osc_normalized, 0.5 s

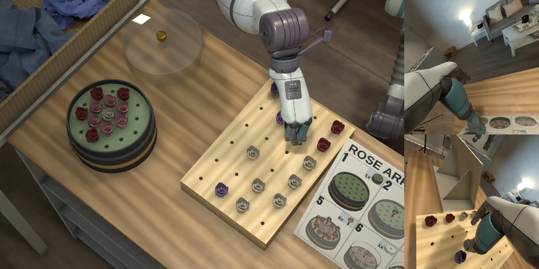R 517 -375 131, 1 -1 -100, 91 42 1, 29, tips 21 24 153, 22 92 155, 9 54 93. L 831 -53 295, 0 0 -100, -100 0 0, 119, tips 21 13 152, 30 -130 154, 6 -130 154. Camera 1223 -335 1441, -43 -16 -89, -30 95 -3

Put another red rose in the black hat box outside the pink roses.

[-0.018, 0.436, -0.063, -0.006, -0.002, 0.379, 0.51, 0.000, 0.000, 0.000, 0.000, 0.000, 0.000, 0.000, 0.000, 0.000, 0.000, 0.000, 0.000, 0.000, 0.000, 0.000, -1.00, 0.000, 0.000, 0.000, 0.000, 0.000, 0.000, 0.000, 0.000, 0.000]
